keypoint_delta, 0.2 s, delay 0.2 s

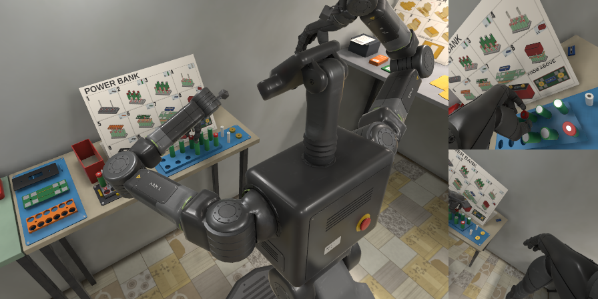R 264 422 880, 0 100 0, -56 0 83, 96, tips 15 -12 123, 21 106 124, 4 106 125, -13 107 122, -28 104 102. L -131 692 830, 0 100 0, 75 0 -67, 12, tips 15 -28 124, 15 -66 125, 6 -44 74, -10 -40 66, -21 -39 59. Base. Camera 761, -1 67 74, 100 2 0

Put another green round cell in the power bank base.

R500500500 L498501499497500502504500496t500500500i500501500m500500500r500500500l500500500 B500500500
